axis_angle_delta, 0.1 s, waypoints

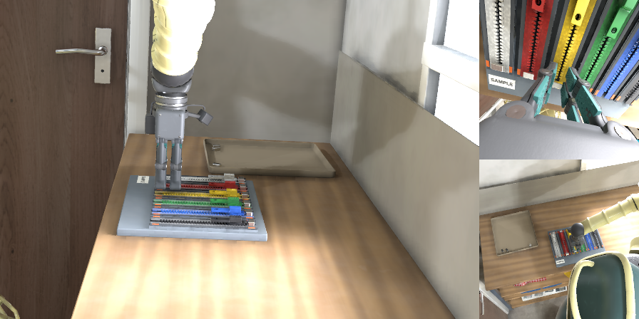R 439 -367 53, 1 0 -100, -54 -84 -1, 19. Base. Camera -390 -1676 509, 59 77 -26, 80 -59 6

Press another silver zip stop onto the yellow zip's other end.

position: -0.1 0.1 -0.4; gripper: 0.0
base: 0.0 0.0 0.0
